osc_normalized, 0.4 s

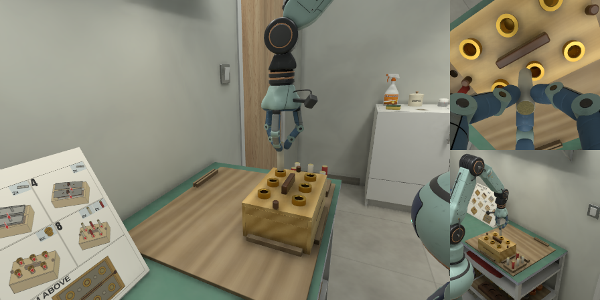R 376 177 216, 0 -1 -100, 69 73 -1, 13, tips 0 -14 146, 13 7 146, -13 7 146. Base. Camera 42 701 399, 68 -66 -30, -71 -71 -5

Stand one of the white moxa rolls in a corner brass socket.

[-0.031, 0.422, -0.072, 0.000, 0.000, 0.000, 1.00, 0.000, 0.000, 0.000, 0.000, 0.000, 0.000, 0.000, 0.000, 0.000, 0.000, 0.000, 0.000]
